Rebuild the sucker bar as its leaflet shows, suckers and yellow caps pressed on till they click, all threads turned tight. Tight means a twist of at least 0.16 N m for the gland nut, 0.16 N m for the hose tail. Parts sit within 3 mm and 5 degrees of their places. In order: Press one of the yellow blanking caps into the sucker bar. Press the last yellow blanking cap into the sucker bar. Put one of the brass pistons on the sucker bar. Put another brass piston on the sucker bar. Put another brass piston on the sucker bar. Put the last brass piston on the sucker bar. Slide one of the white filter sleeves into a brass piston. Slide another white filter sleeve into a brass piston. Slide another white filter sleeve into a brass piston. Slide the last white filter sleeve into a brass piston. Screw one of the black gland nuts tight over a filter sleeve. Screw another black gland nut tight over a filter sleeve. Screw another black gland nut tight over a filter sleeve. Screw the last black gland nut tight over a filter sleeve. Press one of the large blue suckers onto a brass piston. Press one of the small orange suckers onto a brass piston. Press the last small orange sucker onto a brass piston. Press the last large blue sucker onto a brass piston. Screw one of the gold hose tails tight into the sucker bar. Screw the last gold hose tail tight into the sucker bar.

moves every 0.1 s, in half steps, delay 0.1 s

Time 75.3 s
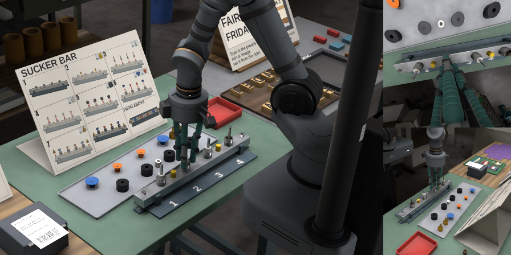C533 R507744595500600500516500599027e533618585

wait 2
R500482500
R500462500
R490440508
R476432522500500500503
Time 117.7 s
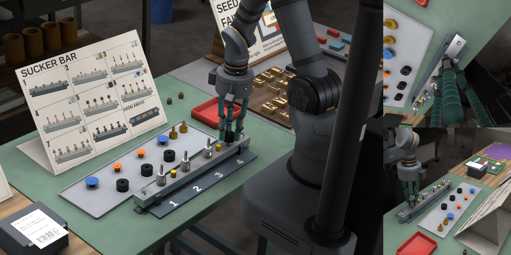C533 R538744628500600500590500544032e555619605

R500500500500612500500
R500500500500610500500
R500500500500610500500
R500500500500610500500e496500499
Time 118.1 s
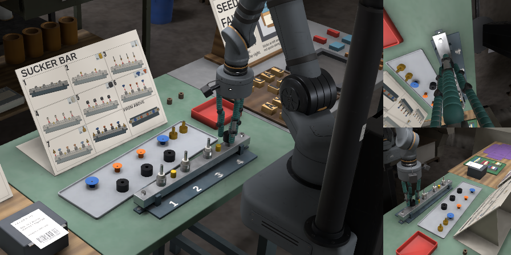C533 R538744628500600500593500463032e554618605

R500500500500610500500
R500500500500610500500
R500500500500610498500
R500500500500612500500
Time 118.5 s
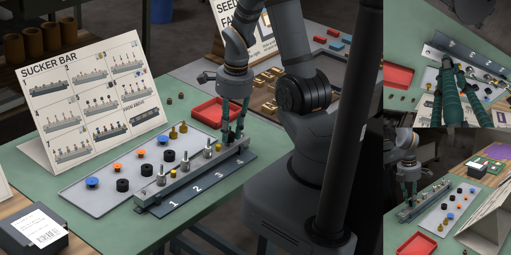C533 R538744628500600500536500407032e552618605

R500500500500612500500
R500500500500606500500
R500500500500586500500
R500500500500558500510
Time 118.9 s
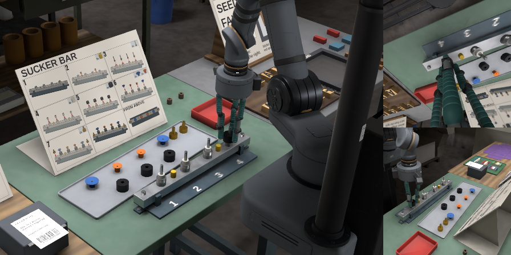C533 R538744628500600500457500410032e550618604

R500500500500530500500
hold
hold
R500500500500494500500
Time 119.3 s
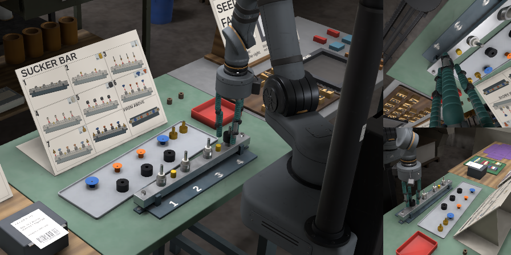C533 R538744628500600500434500425042e549618604

R500500500500470500500
R500500500500440500500
R500500500500414500500
R500500500500400500500
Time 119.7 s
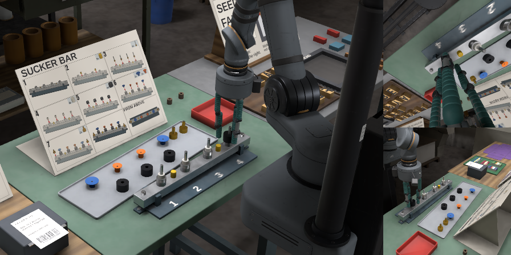C533 R538744628500600500452500412042e550618604

R500500500498394500500
R500500500498394500500e515504505
R502500500500394500500
R502500500500394502500
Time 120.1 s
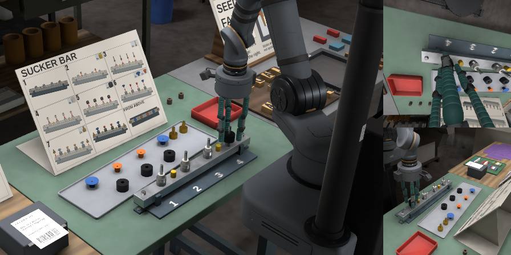C533 R538744628501600500527500404042e551618605

R500500500498394502500
R498500500498394502500
R500500500500394502500
R502500500500394500500
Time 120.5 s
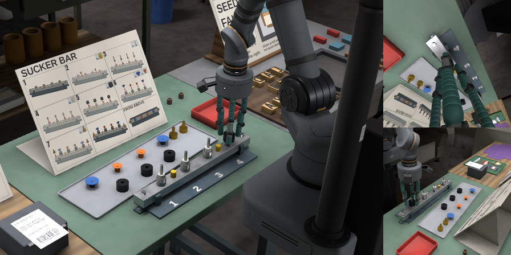C533 R538744628500600500583500444042e554619605

R500500498500394500500
R498500500500394500500
R500500500498394500500
R502500500498394500500
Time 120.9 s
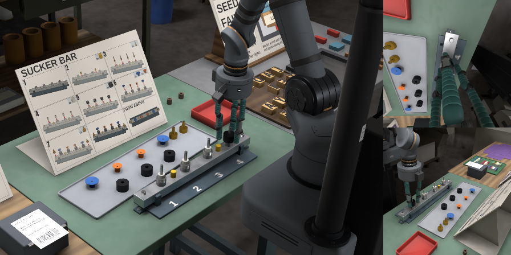C533 R538744628500600501595500530042e555619604

R500500500498392502500
R500500500500392502500
R500500500500394500500
R500500500500394500500
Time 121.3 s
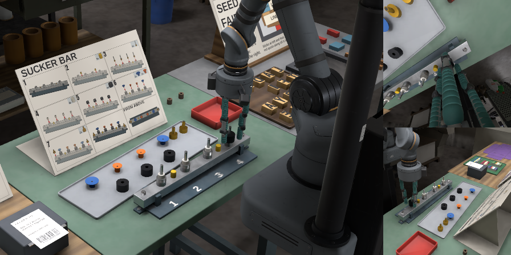C533 R538744628500600500554500584042e557619605

R500500500500394500500
R500500500500394500500
R500500500498394500500
R500500500498392500500
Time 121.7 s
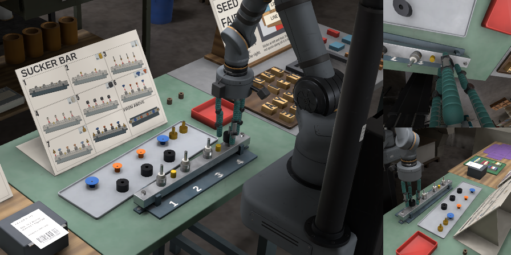C533 R538744628500600501468499595042e558620604

R500500500500392500500
R500500500500394500500
R500500500500394500500
R500500502500398500500
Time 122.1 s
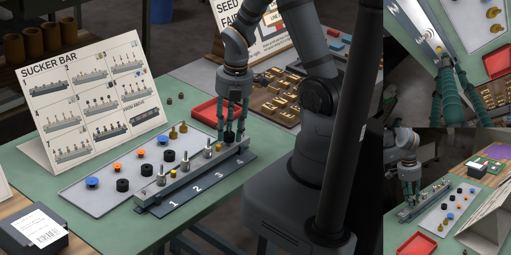C533 R538744628500600500409500543042e559620604

R500500500500418500500
R500500500500442500500
R500500500500470500500
hold
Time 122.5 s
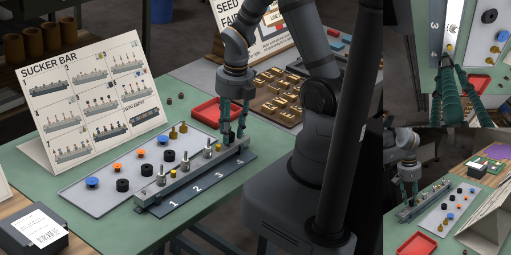C533 R538744628500600500401500487042e559621604

hold
R500500500500500500480
hold
hold
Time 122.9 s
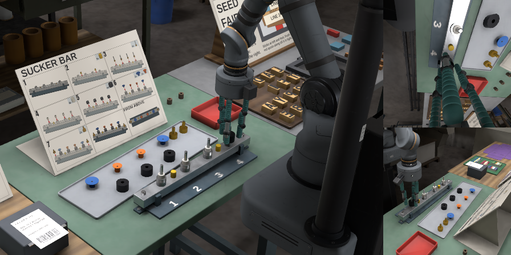C533 R538744628500600500402500478040e559621604

hold
hold
hold
hold
